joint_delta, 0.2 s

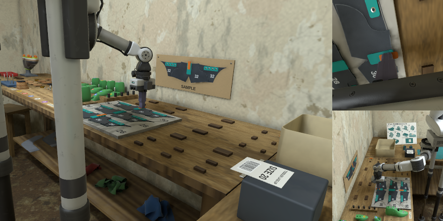R joints -67 103 109 109 84 68 -120, 691 131 32, 0 0 -100, 99 -16 0, 0. Torso joints 637. Base. Camera -149 -526 280, 82 52 -24, 54 -84 6

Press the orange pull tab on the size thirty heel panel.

R503495506496501498501501 T499 B500500500
